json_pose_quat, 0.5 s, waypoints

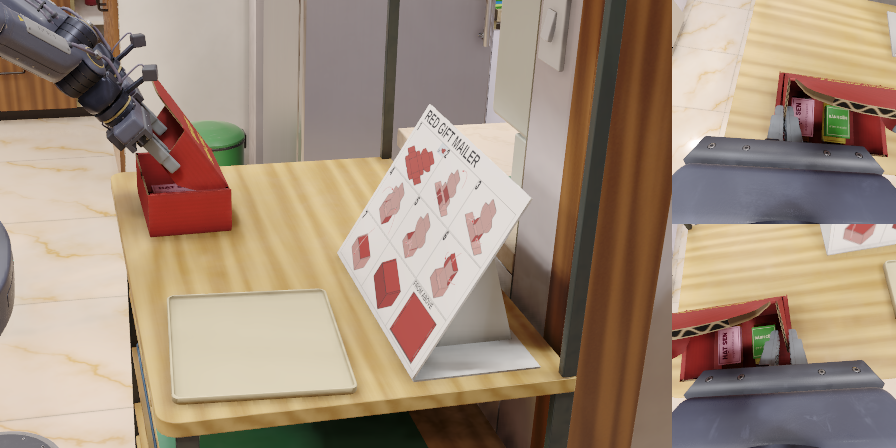R 458 -37 134, 66 -1 -75, -4 -100 -3, 13. L 458 154 135, 66 1 -75, 4 -100 3, 2. Base. Camera 257 -1865 816, 24 88 -40, 97 -25 3
{"right": {"position": [0.458, -0.037, 0.134], "rotation": [0.007, -0.936, 0.025, -0.352], "gripper": 0.013}, "left": {"position": [0.458, 0.154, 0.135], "rotation": [0.005, 0.936, 0.024, 0.352], "gripper": 0.002}, "base": [0.000, 0.000, 0.000]}

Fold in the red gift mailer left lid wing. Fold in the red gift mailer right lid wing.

{"right": {"position": [0.459, -0.037, 0.134], "rotation": [0.006, -0.936, 0.027, -0.350], "gripper": 0.018}, "left": {"position": [0.458, 0.154, 0.134], "rotation": [0.008, 0.936, 0.025, 0.351], "gripper": 0.000}, "base": [0.001, -0.001, 0.000]}
